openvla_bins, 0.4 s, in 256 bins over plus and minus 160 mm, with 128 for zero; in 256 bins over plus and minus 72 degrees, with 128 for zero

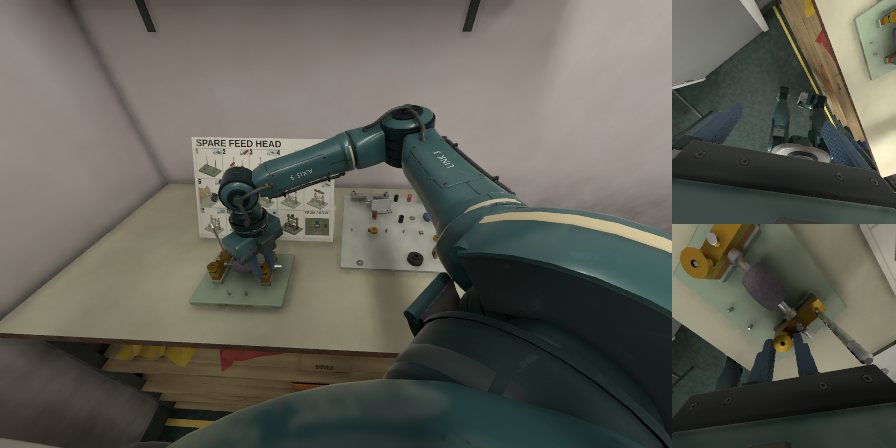R -167 100 520, -1 77 63, 56 -52 64, 26. L -316 127 107, 0 77 64, 74 -43 51, 110. Base. Head -42 40. Camera 1330, 0 -77 -64

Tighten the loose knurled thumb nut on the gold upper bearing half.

126 128 128 128 189 177 0 128 128 128 128 128 128 255 128 128 128 128 128
